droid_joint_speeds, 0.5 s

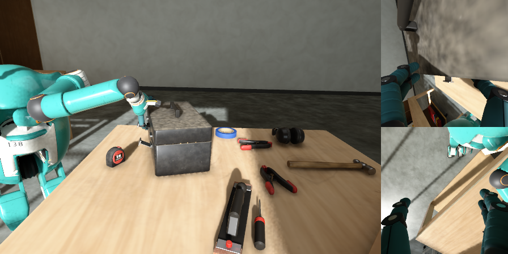R joints 166 78 -97 98 142 -115 -30, 304 -221 1318, 0 0 -100, 0 100 0, 126, tips 0 -75 146, 12 74 147, -12 74 147. L joints 110 -21 90 98 -132 -87 67, 403 395 1054, -45 63 -63, 36 -52 -77, 94, tips 0 55 145, 12 -55 147, -12 -55 147. Torso joints 450. Camera 1199 -139 1332, -67 66 -33, 70 72 2

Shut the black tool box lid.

[0.00, 0.00, 0.00, 0.00, 0.00, 0.00, 0.00, 0.00, 0.000, 0.000, 0.000, 0.000, 0.000, 0.000, 0.000, 0.000, 0.000, -0.01, 0.00, 0.00, -0.01, 0.00, -0.02, 0.02, 0.26, 0.000, 0.004, 0.002, 0.000, 0.000, 0.000, 0.000, 0.000, 0.000, 0.000]
